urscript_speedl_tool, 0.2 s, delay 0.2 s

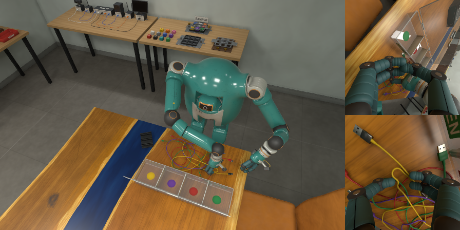R 203 1243 637, 1 100 1, -78 2 -62, 26, tips 0 -23 129, 12 21 131, -12 20 131. L 332 1102 553, -62 74 -27, -68 -67 -29, 0, tips 0 4 125, 12 -2 128, -12 -2 128. Base. Camera 2017, -3 75 66, 100 4 0

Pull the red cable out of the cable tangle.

speedl(in_tool([0.000, 0.001, -0.065, 0.00, 0.00, 0.02]), a=5) # right
rq_move(201) # right
set_thumb([0.000, 0.000, 0.000]) # right
set_index([0.000, 0.000, 0.000]) # right
set_middle([0.000, 0.000, 0.000]) # right
speedl(in_tool([0.000, 0.000, 0.000, 0.00, 0.00, 0.00]), a=5) # left
rq_move(255) # left
set_thumb([0.000, -0.014, -0.007]) # left
set_index([0.000, 0.011, -0.007]) # left
set_middle([0.000, 0.011, -0.007]) # left
set_base([0.000, 0.000, 0.00])
